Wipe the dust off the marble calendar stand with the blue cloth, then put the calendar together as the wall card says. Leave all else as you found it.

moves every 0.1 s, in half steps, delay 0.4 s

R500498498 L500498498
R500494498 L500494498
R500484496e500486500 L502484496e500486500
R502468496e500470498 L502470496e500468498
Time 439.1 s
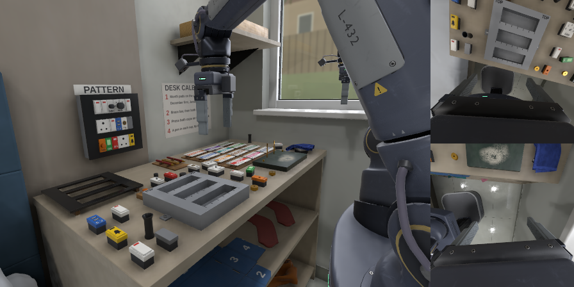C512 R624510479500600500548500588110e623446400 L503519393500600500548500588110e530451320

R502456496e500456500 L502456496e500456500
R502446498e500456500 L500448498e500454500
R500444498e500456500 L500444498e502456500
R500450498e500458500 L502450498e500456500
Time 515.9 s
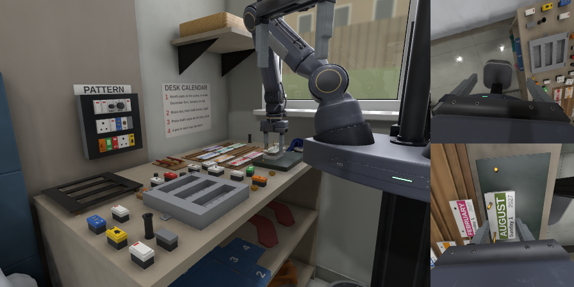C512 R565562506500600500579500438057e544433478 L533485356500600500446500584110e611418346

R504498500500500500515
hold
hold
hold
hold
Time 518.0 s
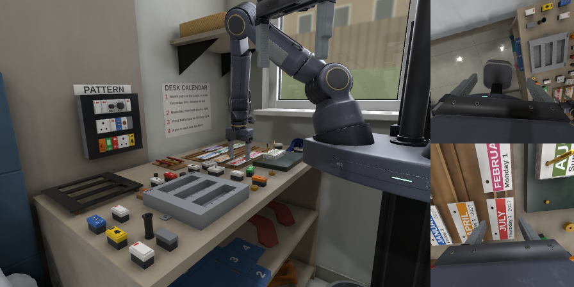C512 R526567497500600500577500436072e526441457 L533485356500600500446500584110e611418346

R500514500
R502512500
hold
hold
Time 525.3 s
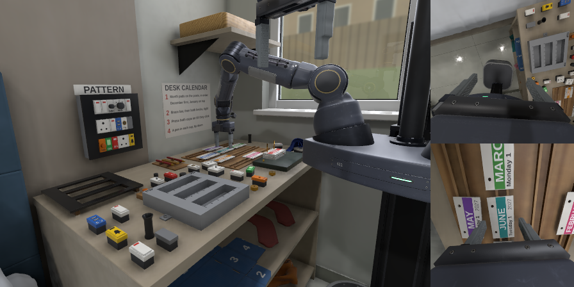C512 R512567548501600500580499440072e522466483 L533485356500600500446500584110e611418346

R504516502500502502500
R500512500
R502506498
hold
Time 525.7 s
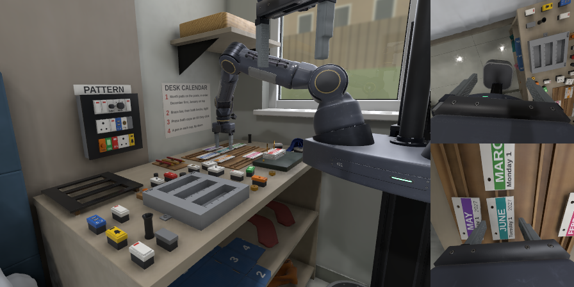C512 R512568548500600500580500440072e522466483 L533485356500600500446500584110e611418346

hold
R502498500500500500481
hold
hold
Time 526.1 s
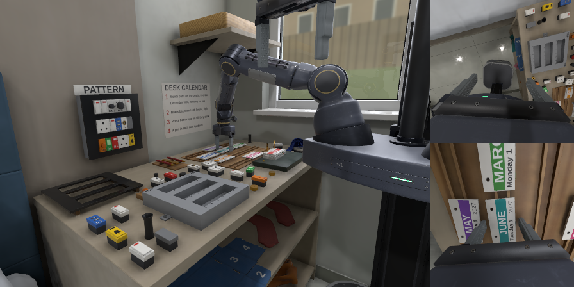C512 R512570548499600500579501439072e522468484 L533485356500600500446500584110e611418346

hold
hold
hold
R502494500500500500495
R504474498
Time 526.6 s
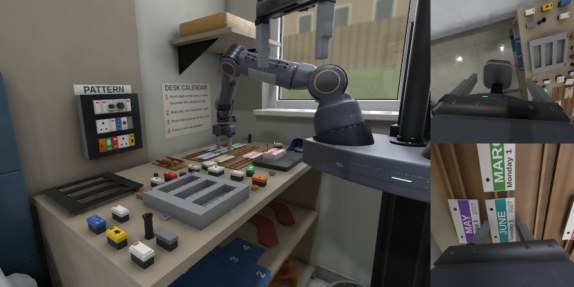C512 R512570548499600500579500439057e522468484 L533485356500600500446500584110e611418346

R510452493
R529434478
R554426463
R573436448
R583456441e528426464
R586472437500502500500e528436468
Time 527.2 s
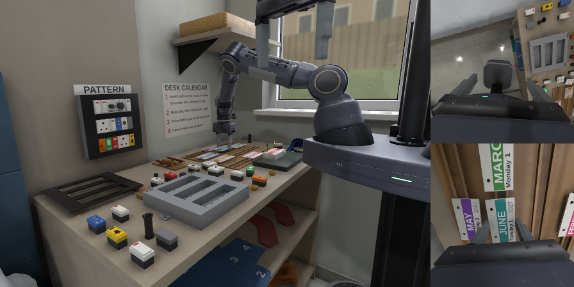C512 R512566548499600500579500439057e522465483 L533485356500600500446500584110e611418346

R590482435
R592488432
R592494434
R592496434
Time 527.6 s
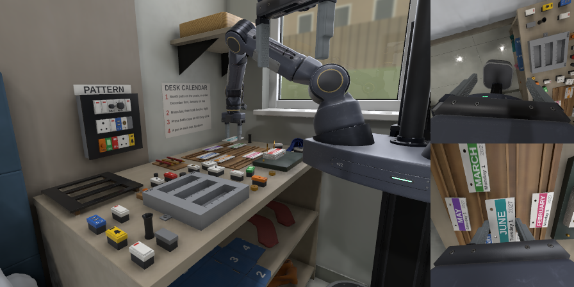C512 R525554538499600500579501439057e528448476 L534485356500600500446500584110e611418346

R590498437500502498500
R586498437
R579500443
R562500456
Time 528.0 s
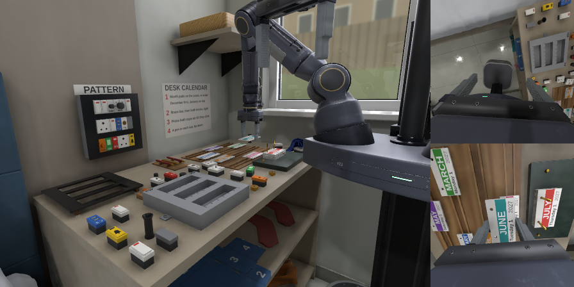C512 R544551525499600501579501439057e537435472 L533485356500600500446500584110e611418346

R540500472
R521498485
hold
hold
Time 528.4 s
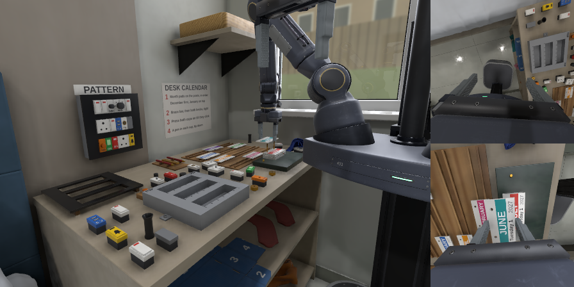C512 R562551512499600501578501438057e547427472 L533485356500600500446500584110e611418346

R502500500
hold
hold
R502508500500502502500
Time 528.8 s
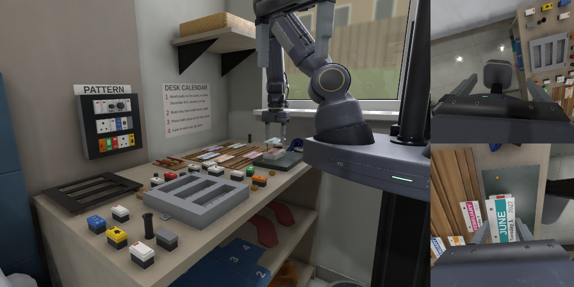C512 R567551508500600501578500438057e551425472 L533485356500600500446500584110e610418346

R504518500
R504530502500502500500
R502536500
R502540500
R504536498
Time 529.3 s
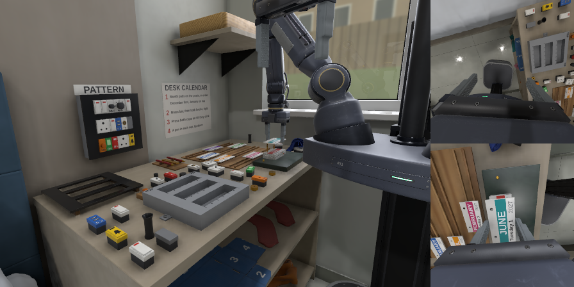C512 R567552508499600501578501438057e550425473 L533485356500600500446500584110e611418346

R504522500
hold
hold
hold
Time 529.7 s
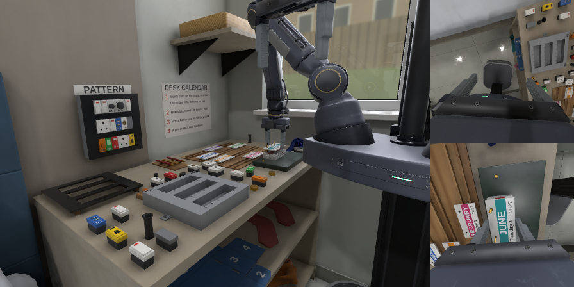C512 R567559508500600500578500437057e546431479 L533485356500600500446500584110e611418346

R502498500500500500515
hold
hold
hold
hold
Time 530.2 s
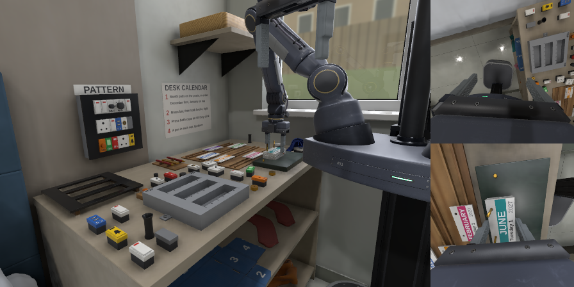C512 R567562508500600501578501437057e545433482 L533485356500600500446500584110e611418346

hold
R500486500
R498462500
R483444513
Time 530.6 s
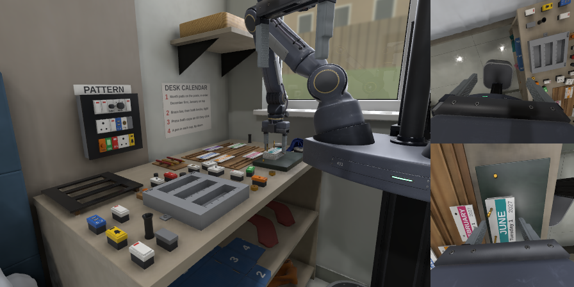C512 R567562508500600500578501437072e545433481 L533485356500600500446500584110e611418346

R456442535e495480450
R429458554
R414478565
R410494569
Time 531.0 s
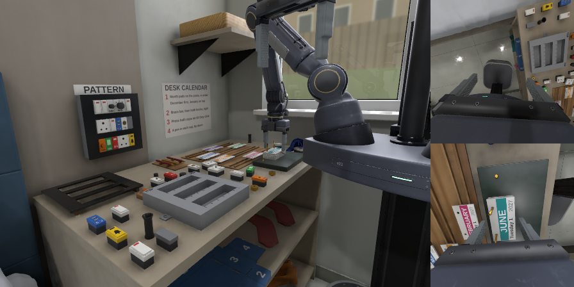C512 R567559509500600501578501437072e546431479 L533485356500600500446500584110e611418346

R410498569
R412500567
R410498567
R410500569
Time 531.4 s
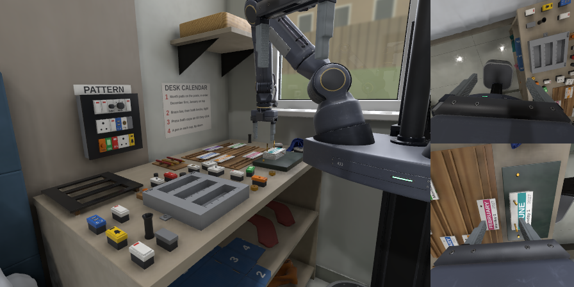C512 R554550518500600500578500437072e542430471 L533485356500600500446500584110e610418346

R410500567500498502500
R410504567
R412508567e470576536
R412516569
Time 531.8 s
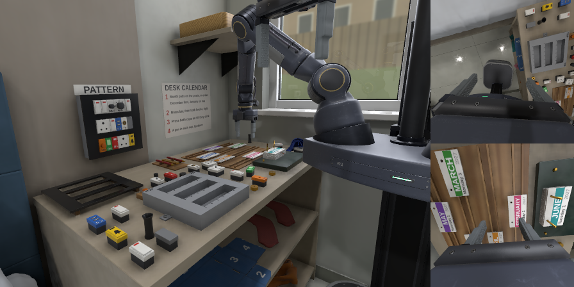C512 R534550533500600500578500437072e532441473 L533485356500600500446500584110e611418346

R412524567500500500500
R421538561
R435554550
R456558537
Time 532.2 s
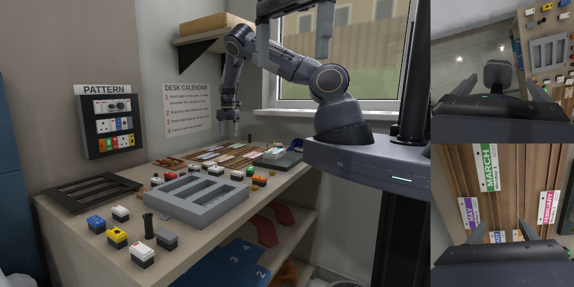C512 R515551547500600500578500437072e525454479 L533485356500600500446500584110e611418346

R477550519
R492532506
R498512500
hold
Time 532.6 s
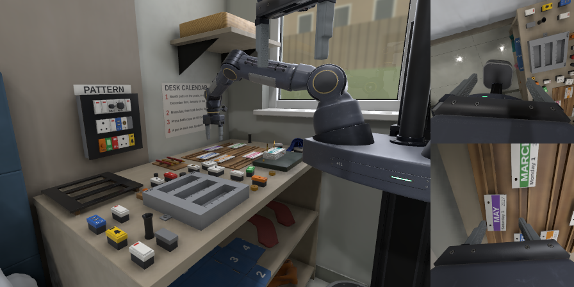C512 R498559559501600499578499437072e524474490 L533485356500600500446500584110e611418346

hold
hold
R508498500500504502500
R512500499500508502500
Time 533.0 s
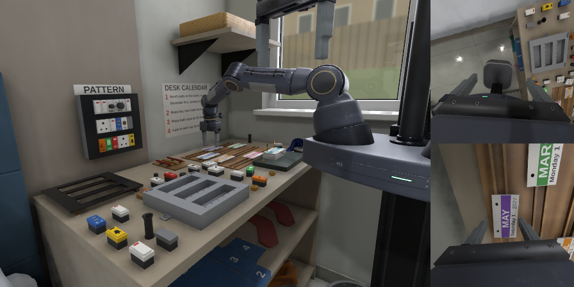C512 R495567561500600500578499437072e525482494 L533485356500600500446500584110e611418346

R514502499500510500500
R514506499502510500500
R510512499
R504514498
R502510498
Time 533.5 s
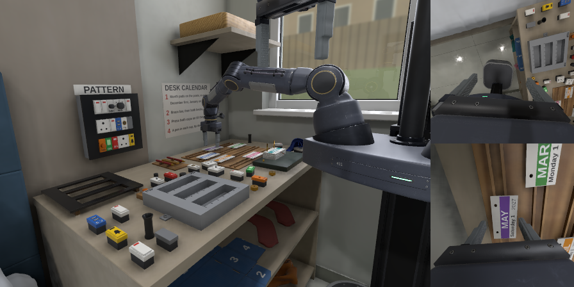C512 R496567562499600500576500435072e525482494 L533485356500600500446500584110e611418346

hold
hold
R504496500500500500481
hold
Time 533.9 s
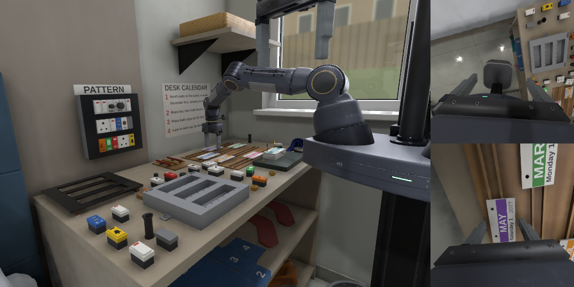C512 R497570562500600500573501432072e524482493 L533485356500600500446500584110e611418346

R502498500
hold
hold
hold
R504486498
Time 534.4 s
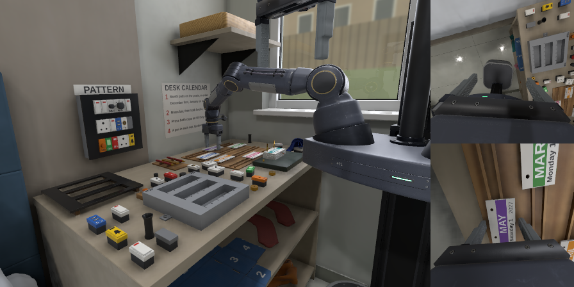C512 R497570562500600500573500432066e524482493 L533485356500600500446500584110e611418346

R506466498500500500495
R517442489
R536428472e494426464
R558428457500498500500e495412450
R573446446e501416450
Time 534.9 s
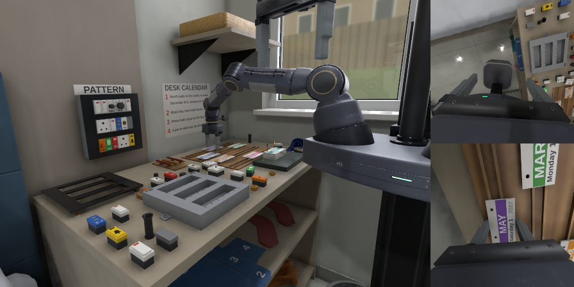C512 R497570561500600500573500432057e524482493 L533485356500600500446500584110e611418346

R583464439498496500500e509418453
R588474435
R588484435
R588490435500496498500
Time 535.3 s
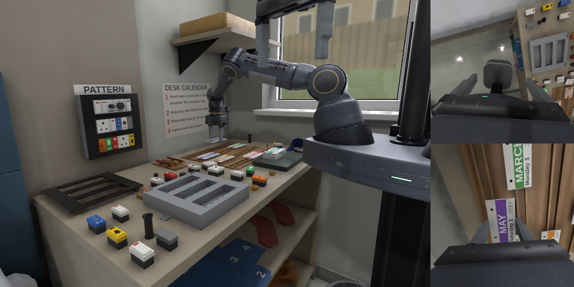C512 R504557557499600501574501432057e523468486 L533485356500600500446500584110e611418346

R588494433
R588496435500496500500
R588498437
R588498435500498500500
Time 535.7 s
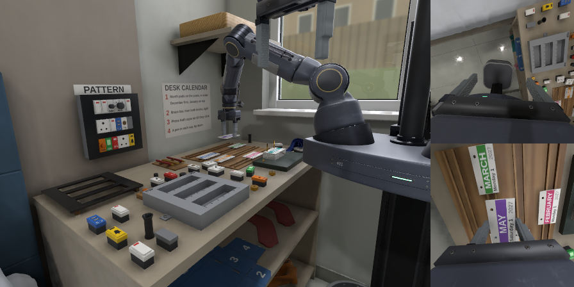C512 R521551544499600500575501434057e527451478 L533485356500600500446500584110e611417346

R586498435498496498500e537460488
R588498433e540462492
R582500437500498500500e544464497
R579500441500498500500
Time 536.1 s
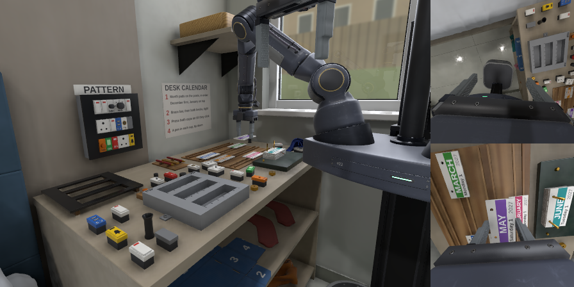C512 R539551530499600501577501436057e535438473 L533485356500600500446500584110e611418346

R567500452
R550498465
R529498478
R512498491
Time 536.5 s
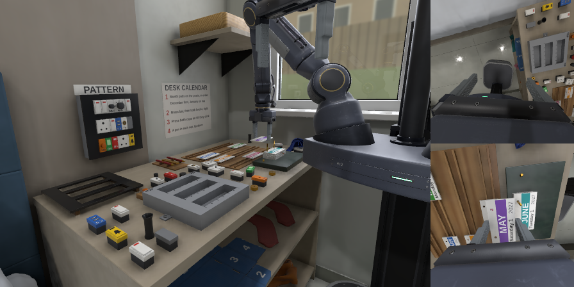C512 R557551517499600500578501437057e544429472 L533485356500600500446500584110e611418346

hold
hold
R502508500
R502518500
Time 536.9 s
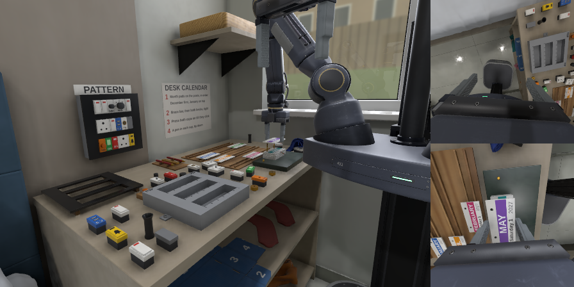C512 R567551509499600500578501438057e551425472 L533485356500600500446500584110e611418346

R504528500
R504532500
R502536498
R502534500
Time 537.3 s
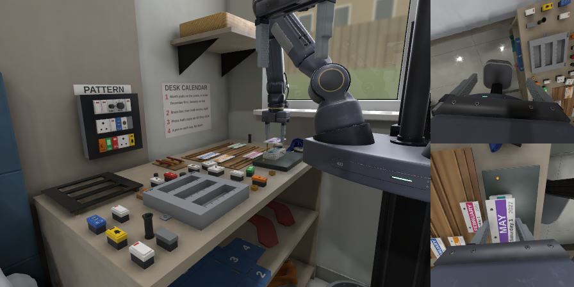C512 R567552509500600500578500438057e550425473 L533485356500600500446500584110e611418346

R502522500
hold
hold
hold
